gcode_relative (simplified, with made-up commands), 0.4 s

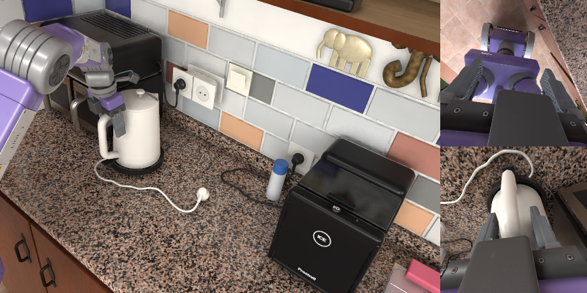R 489 -400 152, 11 -14 -98, 77 64 0, 51. L 296 -23 382, 0 0 -100, 0 -100 0, 94. Camera -418 -503 756, 79 -18 -58, -14 -98 12

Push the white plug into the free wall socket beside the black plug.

T1 G91 G1 X-1.8 Y2.1 Z21.7
